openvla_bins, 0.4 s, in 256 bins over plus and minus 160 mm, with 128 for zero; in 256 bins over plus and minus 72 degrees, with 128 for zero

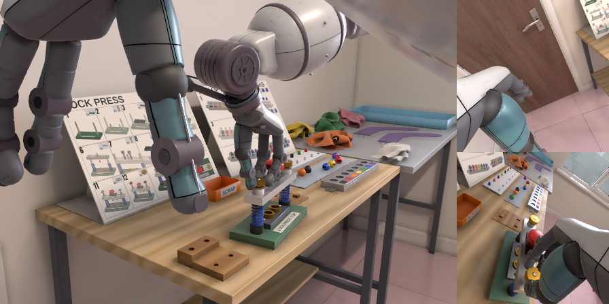R 58 50 831, -2 97 25, 69 -17 70, 18, tips 19 37 153, 34 73 153, 8 77 154. L -88 11 281, -1 97 24, 88 13 -45, 119, tips 22 14 152, 30 -130 154, 6 -130 154. Base. Camera 387, 2 -97 -24

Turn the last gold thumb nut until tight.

129 127 129 128 141 131 0 129 128 128 128 128 128 128 128 128 128 128 128 128 128 128 255 128 128 128 128 128 128 128 128 128 128 128 128
